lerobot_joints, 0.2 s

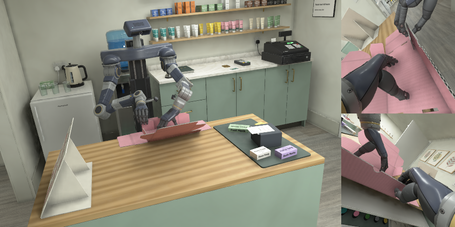R joints 32 39 -82 105 -25 -76 67, 563 -83 908, 57 -7 -82, 81 -10 57, 8, tips 14 41 120, 20 61 123, 4 67 123, -13 69 121, -27 71 109. L joints 2 74 -43 25 77 -77 -70, 658 25 875, 2 -3 -100, -16 99 -3, 96, tips 15 11 122, 21 -104 125, 3 -104 126, -13 -105 122, -28 -103 103. Torso joints 528. Base. Camera 2133 -307 1555, -91 22 -35, 27 96 -8
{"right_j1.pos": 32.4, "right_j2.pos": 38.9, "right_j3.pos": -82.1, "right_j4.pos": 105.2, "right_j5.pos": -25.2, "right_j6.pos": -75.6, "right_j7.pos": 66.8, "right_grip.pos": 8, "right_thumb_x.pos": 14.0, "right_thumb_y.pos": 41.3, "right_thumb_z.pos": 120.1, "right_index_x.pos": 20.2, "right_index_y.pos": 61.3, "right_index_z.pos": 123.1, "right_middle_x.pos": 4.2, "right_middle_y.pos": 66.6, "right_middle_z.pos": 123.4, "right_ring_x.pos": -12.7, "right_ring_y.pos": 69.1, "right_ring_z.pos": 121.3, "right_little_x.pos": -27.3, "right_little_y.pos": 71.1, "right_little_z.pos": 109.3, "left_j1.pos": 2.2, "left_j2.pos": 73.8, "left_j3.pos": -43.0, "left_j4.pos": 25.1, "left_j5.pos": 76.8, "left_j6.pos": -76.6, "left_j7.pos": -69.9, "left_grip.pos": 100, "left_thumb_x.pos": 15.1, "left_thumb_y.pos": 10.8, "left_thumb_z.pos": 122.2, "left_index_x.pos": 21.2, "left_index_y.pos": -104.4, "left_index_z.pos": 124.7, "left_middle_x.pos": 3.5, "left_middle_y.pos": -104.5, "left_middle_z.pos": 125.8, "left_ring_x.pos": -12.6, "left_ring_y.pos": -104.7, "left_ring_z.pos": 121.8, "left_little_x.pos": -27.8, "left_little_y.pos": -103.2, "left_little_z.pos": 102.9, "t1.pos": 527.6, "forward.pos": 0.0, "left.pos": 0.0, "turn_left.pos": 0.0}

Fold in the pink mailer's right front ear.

{"right_j1.pos": 33.8, "right_j2.pos": 38.8, "right_j3.pos": -83.1, "right_j4.pos": 105.5, "right_j5.pos": -24.1, "right_j6.pos": -72.8, "right_j7.pos": 65.9, "right_grip.pos": 26, "right_thumb_x.pos": 15.5, "right_thumb_y.pos": 24.1, "right_thumb_z.pos": 124.9, "right_index_x.pos": 21.3, "right_index_y.pos": 67.5, "right_index_z.pos": 126.1, "right_middle_x.pos": 4.2, "right_middle_y.pos": 66.8, "right_middle_z.pos": 125.2, "right_ring_x.pos": -12.7, "right_ring_y.pos": 66.9, "right_ring_z.pos": 121.3, "right_little_x.pos": -27.3, "right_little_y.pos": 68.9, "right_little_z.pos": 109.3, "left_j1.pos": 1.9, "left_j2.pos": 73.3, "left_j3.pos": -42.9, "left_j4.pos": 23.5, "left_j5.pos": 76.9, "left_j6.pos": -76.2, "left_j7.pos": -71.4, "left_grip.pos": 89, "left_thumb_x.pos": 12.4, "left_thumb_y.pos": 5.0, "left_thumb_z.pos": 123.5, "left_index_x.pos": 21.1, "left_index_y.pos": -104.4, "left_index_z.pos": 125.0, "left_middle_x.pos": 3.9, "left_middle_y.pos": -99.6, "left_middle_z.pos": 127.0, "left_ring_x.pos": -12.6, "left_ring_y.pos": -104.8, "left_ring_z.pos": 121.1, "left_little_x.pos": -27.8, "left_little_y.pos": -103.3, "left_little_z.pos": 102.9, "t1.pos": 526.9, "forward.pos": -0.1, "left.pos": -0.1, "turn_left.pos": 0.0}
